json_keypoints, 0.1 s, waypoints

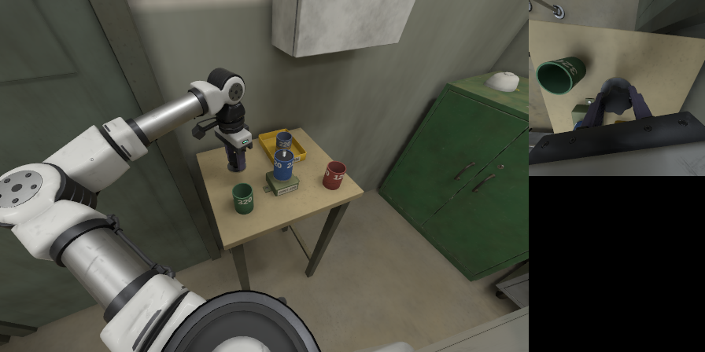R 707 -55 89, 1 0 -100, 89 45 1, 42. Camera 248 -21 499, 67 -18 -72, -26 -97 0
{"arm": {"points": [705.9, -55.1, 209.2, 679.7, -68.9, 88.9, 734.8, -41.2, 89.6]}}

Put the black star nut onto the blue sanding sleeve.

{"arm": {"points": [707.1, -55.0, 236.5, 684.9, -66.2, 116.3, 731.1, -42.9, 116.7]}}
